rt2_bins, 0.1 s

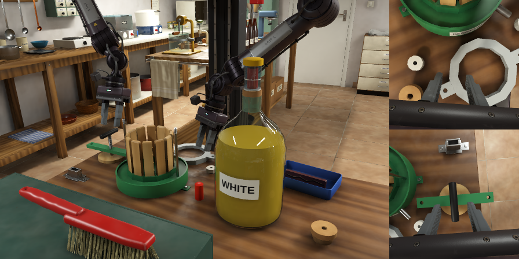R 393 -218 130, 34 0 -94, 0 -100 0, 46. L 292 85 59, 30 -17 -94, -50 -87 0, 41. Base. Camera 1215 558 511, -82 -45 -36, -47 88 -3

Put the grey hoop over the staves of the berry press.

0 128 128 128 128 128 128 148 129 127 124 128 128 128 161 128 128 128
